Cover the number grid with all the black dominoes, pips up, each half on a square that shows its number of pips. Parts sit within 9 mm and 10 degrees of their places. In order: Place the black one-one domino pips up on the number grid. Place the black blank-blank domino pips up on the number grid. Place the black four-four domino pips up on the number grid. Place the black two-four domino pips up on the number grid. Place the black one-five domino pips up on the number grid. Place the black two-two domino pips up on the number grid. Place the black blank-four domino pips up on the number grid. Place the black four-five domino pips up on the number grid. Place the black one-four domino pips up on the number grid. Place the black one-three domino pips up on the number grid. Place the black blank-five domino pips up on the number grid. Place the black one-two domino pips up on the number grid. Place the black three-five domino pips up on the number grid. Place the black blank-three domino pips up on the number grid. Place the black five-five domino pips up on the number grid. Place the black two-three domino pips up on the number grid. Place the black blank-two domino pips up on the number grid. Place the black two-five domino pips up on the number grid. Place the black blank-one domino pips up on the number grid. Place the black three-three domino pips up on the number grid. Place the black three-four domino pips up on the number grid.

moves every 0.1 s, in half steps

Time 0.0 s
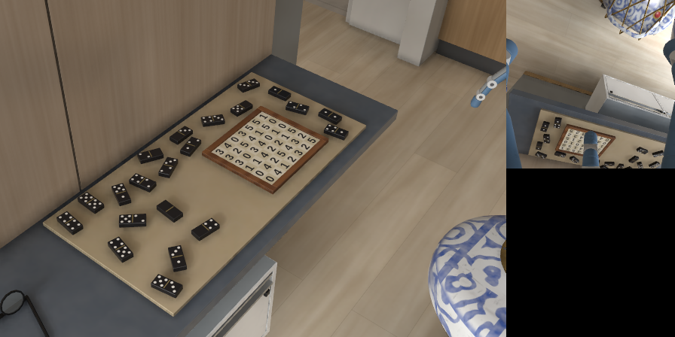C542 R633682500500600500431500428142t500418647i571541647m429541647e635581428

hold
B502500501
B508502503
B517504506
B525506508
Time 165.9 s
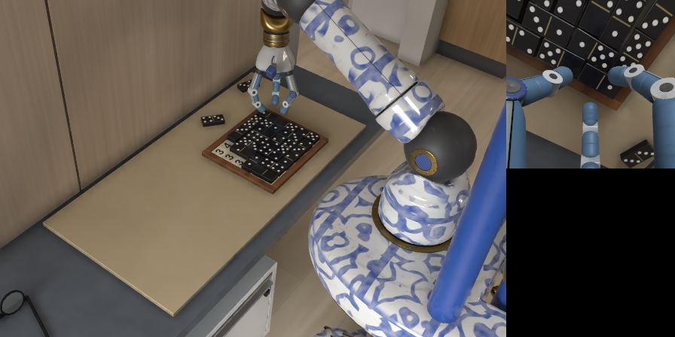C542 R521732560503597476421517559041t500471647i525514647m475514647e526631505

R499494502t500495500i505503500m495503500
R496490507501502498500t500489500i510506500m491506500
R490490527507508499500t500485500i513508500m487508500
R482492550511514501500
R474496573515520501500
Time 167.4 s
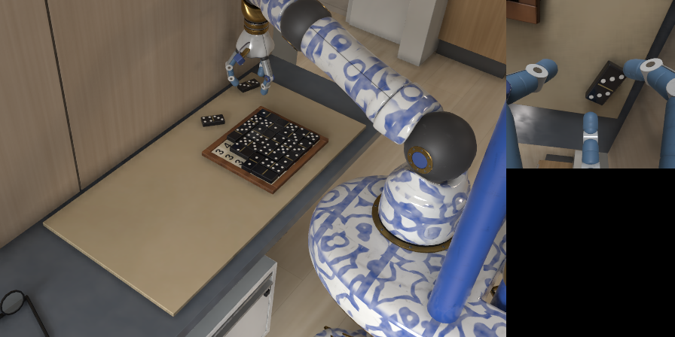C542 R509737592501600500443500582073t500456647i538522647m462522647e530652517

R500520500500502500500
R500520500
R500514500
hold
hold
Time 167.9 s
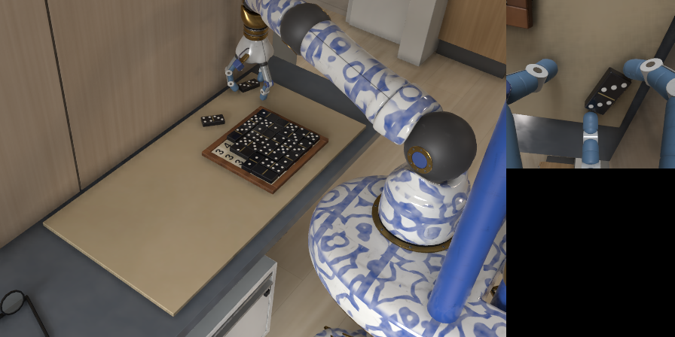C542 R509741592501600500443501582073t500456647i538522647m462522647e530654517

hold
Rt500505500i496497500m504498500
hold
Rt500505500i496497500m504497500
Rt500501500i498499500m502499500
Rt500504499i495498499m505497499
Ri495498499
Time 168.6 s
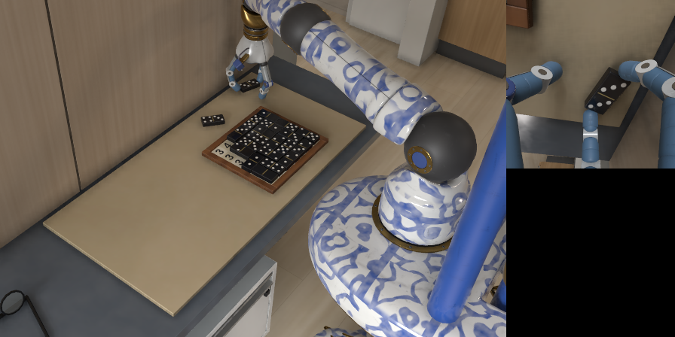C542 R509741592501600500443501582063t500461647i534519647m466520647e530654517

hold
Rt500502500i496498499
Rt500499501i499500500m501500500
Rm502501500
hold
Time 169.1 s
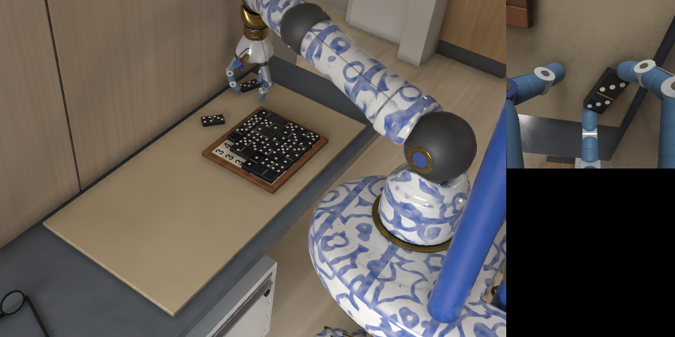C542 R509741592501600500443501582060t500463647i534518646m466518647e530654517

hold
R500486500m503500500e496496495
R499462497500498500500i498501500e493480492
R496450482499484502500i497501500e486456479
R494454456497464501500
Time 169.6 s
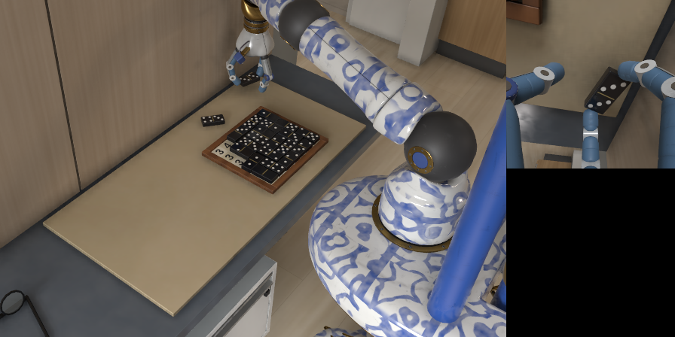C542 R509735590500600500439500580061t500463647i534519647m466519647e528649515

R493468433495444502500m503499500
R489484415493428501500
R490494406492420498500i496499500m504499500
R487498402490416497500m504499499
R487500402490416497500
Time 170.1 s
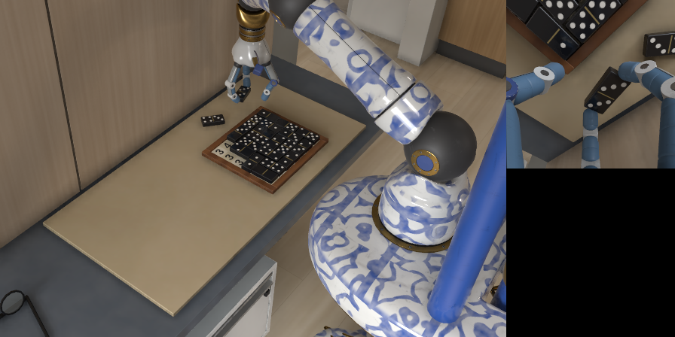C542 R506731568502600494404503527061t500463647i534520647m467519647e523631501

R487500402491416495500i496498499e487454445
R487500402494416494500e486458442
R486502399495416493500i495498499
R488504400493418492500m504499499
R486504404493420492500i495499499
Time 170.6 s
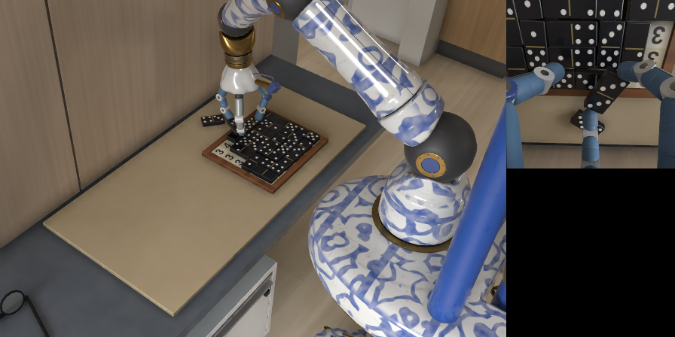C542 R503731541511599494413507451060t500463647i533519647m467519647e520618486

R489504416497430494500
R491504436498448495500m505500499
R496502461498468495500i495499499
R499500486499486497500
R499500497
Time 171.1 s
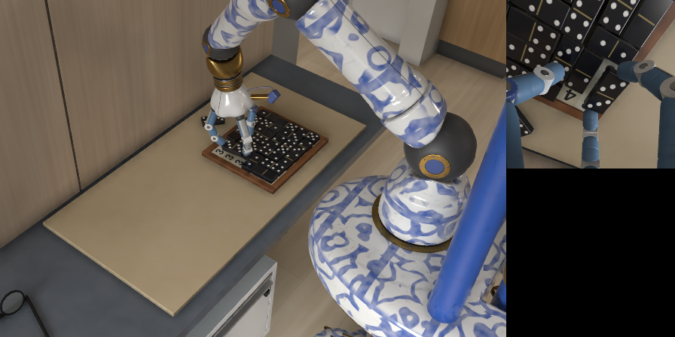C542 R501732527517598498442509419060t500463647i533519647m467519647e520613478

Ri494499498
hold
hold
Ri494500499m506499499
R500504500
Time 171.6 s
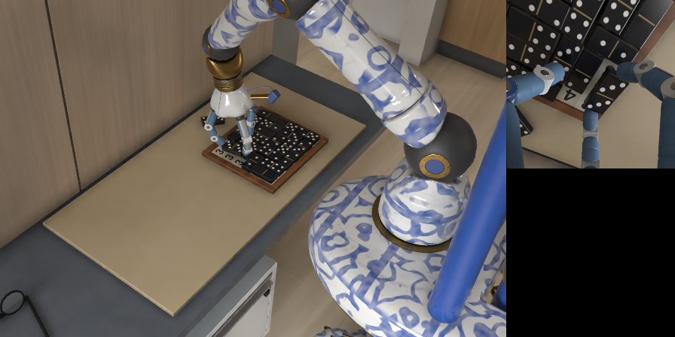C542 R501732527517598498442509419060t500463647i533518646m466519647e520613478

R502516501499502502500
R501522503499504502500e491514504
R499518502m507499499
R499512502
R503508504
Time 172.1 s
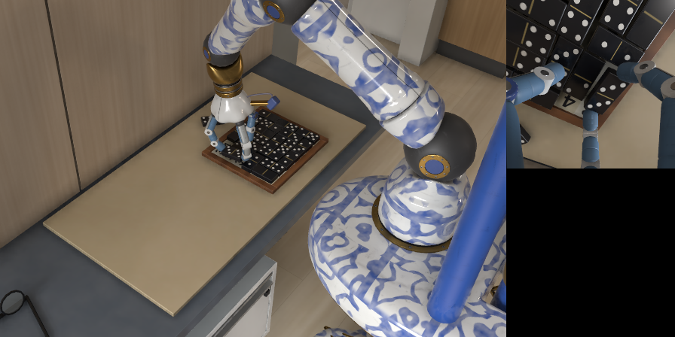C542 R501736527517599498440508420060t500463647i533519646m467519647e518616479

R504504505
hold
Ri494500500m507499499
R500500500m508499499
hold
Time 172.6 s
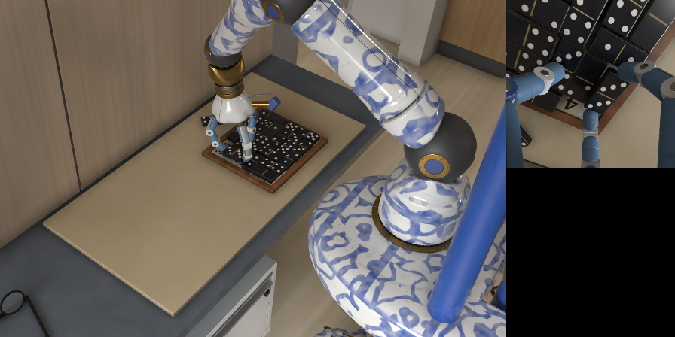C542 R502737528517599498440508420060t500463647i533519647m467519647e518617479

hold
Ri493499499
Rt500495500i498501499m502502499
R500500500t500493500i500503499m499503499
Ri501503499m498503499
